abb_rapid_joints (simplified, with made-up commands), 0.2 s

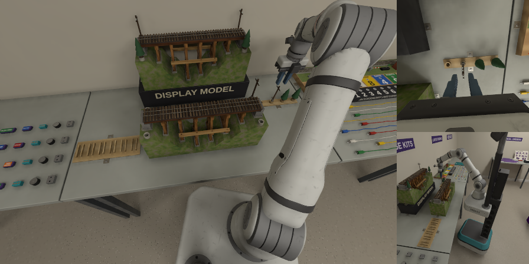R joints 10 40 78 0 62 -29, 678 -109 145, 0 0 -100, 31 -95 -1, 24. Torso joints 503. Base. Head 10 57. Camera -7 162 672, 54 10 -84, 17 -98 0
MoveAbsJ [10.1,39.5,78.5,0.2,62.3,-28.5], v10, fine, tool0;
g_MoveTo 24.3;
Set_torso [503.4];
Set_base [0.0,0.0,0.0];
Set_head [10.0,56.6];

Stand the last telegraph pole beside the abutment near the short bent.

MoveAbsJ [10.1,39.7,78.8,0.2,61.7,-28.5], v10, fine, tool0;
Set_base [0.1,0.0,0.0];
